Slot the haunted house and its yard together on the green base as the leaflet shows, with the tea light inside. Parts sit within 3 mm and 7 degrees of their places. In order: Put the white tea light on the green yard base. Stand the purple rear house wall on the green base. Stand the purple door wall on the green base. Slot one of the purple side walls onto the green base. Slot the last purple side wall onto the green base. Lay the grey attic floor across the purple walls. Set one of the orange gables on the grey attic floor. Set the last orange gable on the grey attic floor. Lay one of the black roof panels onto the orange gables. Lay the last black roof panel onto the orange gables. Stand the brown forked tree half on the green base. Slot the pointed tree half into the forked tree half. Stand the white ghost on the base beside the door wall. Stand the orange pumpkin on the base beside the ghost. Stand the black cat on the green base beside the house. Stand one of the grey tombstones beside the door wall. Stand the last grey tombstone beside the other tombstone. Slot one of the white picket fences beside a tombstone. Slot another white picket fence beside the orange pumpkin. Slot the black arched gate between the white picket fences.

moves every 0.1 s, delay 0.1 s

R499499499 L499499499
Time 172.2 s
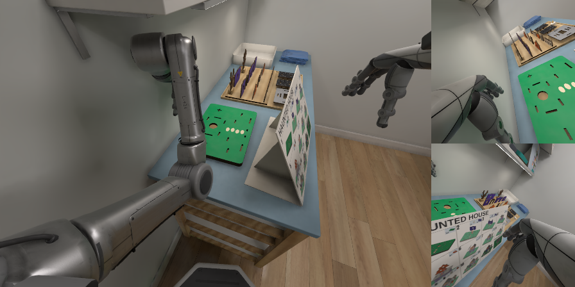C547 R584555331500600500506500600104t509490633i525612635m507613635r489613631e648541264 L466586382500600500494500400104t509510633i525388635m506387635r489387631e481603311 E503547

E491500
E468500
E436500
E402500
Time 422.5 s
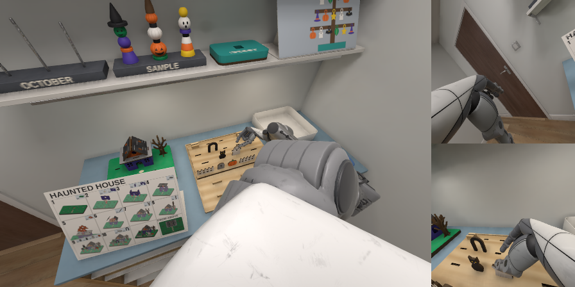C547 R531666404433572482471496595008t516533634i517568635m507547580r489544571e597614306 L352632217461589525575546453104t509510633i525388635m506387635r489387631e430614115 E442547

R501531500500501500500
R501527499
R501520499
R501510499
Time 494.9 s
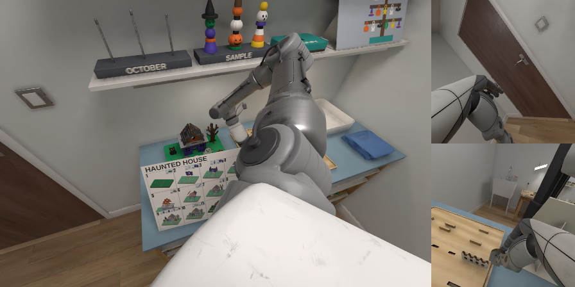C547 R537659391534594509529498404000t517543634i518559635m507547569r489545561e551547376 L352632217461589524575546453104t509510633i525388635m506387635r489387631e431613114 E442547

R448503484504500502500t504530486m500501499
R447502485505500503500t504530486
R447502486505500503500t504530485
R447501487505500502500t504530485
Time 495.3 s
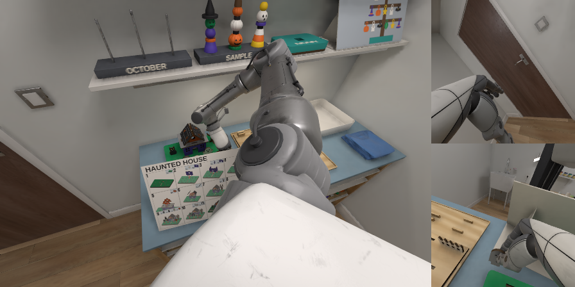C547 R513660385531594515529506405000t517543634i518559635m507549568r489546560e543551378 L352631217461589524575546453104t509510633i525388635m506387635r489387631e431613114 E442547

R447500489505500502500t504530486e467512504
R446499491504500502500t504530486e464510503
R445498492504499502500t504530486e461510502
R446498493505499502500t504530486
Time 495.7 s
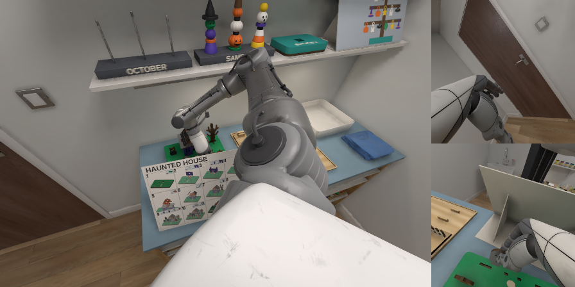C547 R490661381529593522529513405000t517543634i518559635m507549568r489546560e529557380 L353632217461589525575546453104t509510633i525388635m506387635r489387631e431614115 E442547

R446497493505500502500t504530486
R446498494504500502500t504530485
R447501494504499502500t504530485
R448507494504500502500t504530486
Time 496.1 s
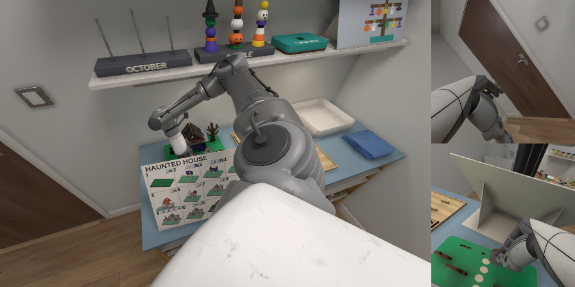C547 R467659379527592528529519406000t517543634i518559635m507549568r489546560e513560380 L353631217461589524575546453104t509510633i525388635m506387635r489387631e431613114 E442547

R454514494503500502500t504530486e457517487
R469522496t504530486
R485525498502499502500t504530486
R497520499t504530486
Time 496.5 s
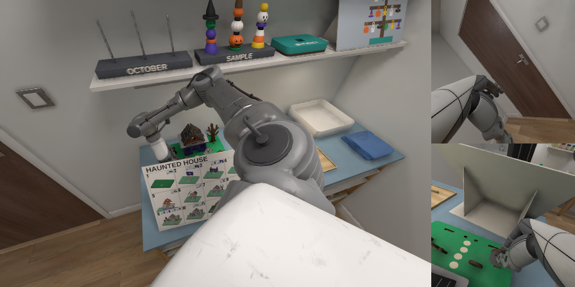C547 R447667377526592531529523407000t517543634i518559635m507549568r489546560e496569375 L353632217461589525575546453104t509510633i525388635m506387635r489387631e432614115 E442547

R501509500t504530485
R502503500t504530485
Rt504530486
R501500499t504530486
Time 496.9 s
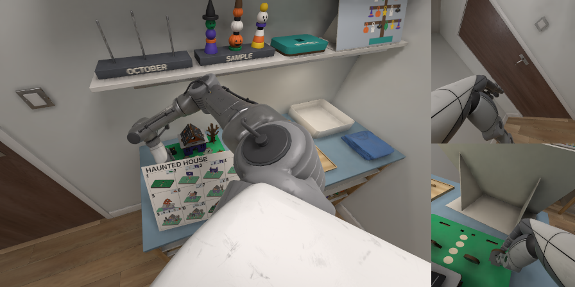C547 R446672377524591532529525408000t517543634i518559635m507549568r489546560e494573373 L353632217461589525575546453104t509510633i525388635m506387635r489387631e432614114 E442547

Rt504530486
Rt504530486
Rt504530486
Rt504530485
Rt504530485
R502499500t504530486
Rt504530486
Rt504530486
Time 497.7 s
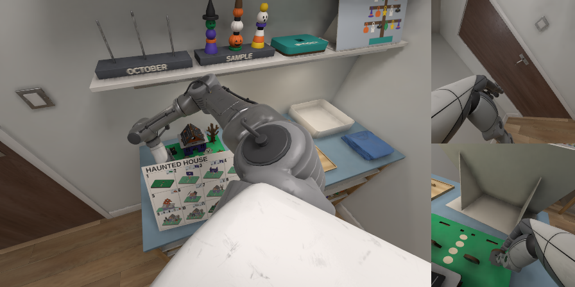C547 R446673377524591532529525408000t517543634i518559635m507549568r489546560e494573373 L353632217461589525575546453104t509510633i525388635m506387635r489387631e432614115 E442547

Rt504530486
Rt504530486
Rt504530486
R501502499500501500500t504530485
R500505499500503500500t504530485
R500507498500504500500t504530486
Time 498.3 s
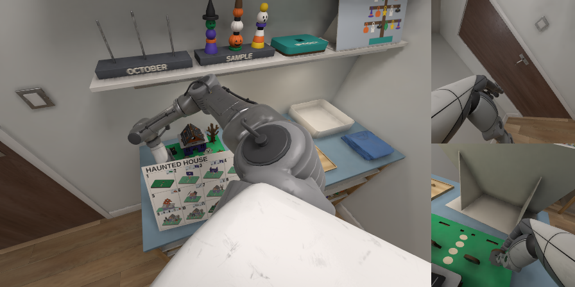C547 R446673377525591532528525407000t517543634i518559635m507549568r489546560e494573373 L353632217461589525575546453104t509510633i525388635m506387635r489387631e432614115 E442547

R501506497t504530486
R502504496t504529486
R502501496499500500500t504530486
R502499499495500499500t504530486
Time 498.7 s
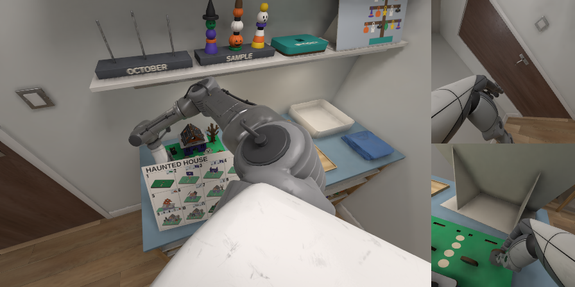C547 R446676376526591531525525407000t517543634i518559635m507549568r489546560e494575373 L353632217461589525575546453104t509510633i525388635m506387635r489387631e432614115 E442547

R500499503489500497500t504530486
R499499506486500495500t504530486
R498500507486500495500t505530486
R497501507488500496500t504529485
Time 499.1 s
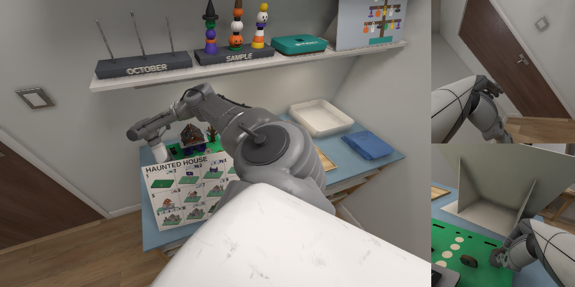C547 R446676377530594516526508404000t517543634i518559635m507549568r489546560e489579370 L353632217461589525575546453104t509510633i525388635m506387635r489387631e432614115 E442547

R499502506491500496500t504529485
R500501504494499497500t504529486
Rt504529486i506469483
R501499499500500500500t504529486
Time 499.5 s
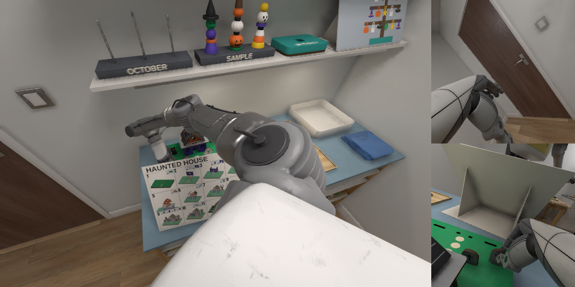C547 R445677379535594504527494404000t517543634i518559635m507549568r489546560e480585363 L353632217461589525575546453104t509510633i525388635m506387635r489387631e432614114 E442547

Rt504529486
Rt504529486
Rt504529486
Rt504529486
R500499501498500499500t504529486
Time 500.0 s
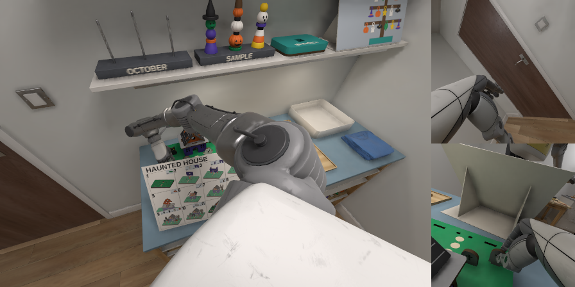C547 R445677379535594504526494404000t517543634i518559635m507549568r489546560e479585363 L353632217461589525575546453104t509510633i525388635m506387635r489387631e432614114 E442547

R499500505495499498500t504529486
R500501504494499498500t504529486e464519465
R501502499t504529486e474515473
R502502498500500499500t504529486
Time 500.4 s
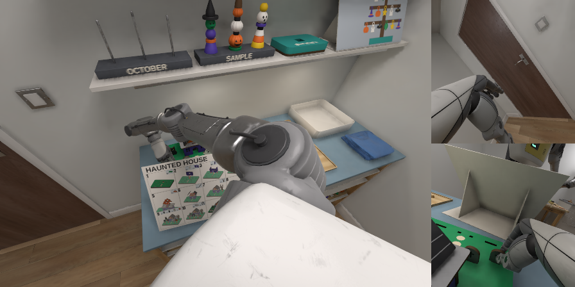C547 R445677380536593498527488404000t517543634i518559635m507549568r489546560e470590355 L353632217461589525575546453104t509510633i525388635m506387635r489387631e431614115 E442547

Rt504529486
Rt504529486
Rt504529486
Rt504529486
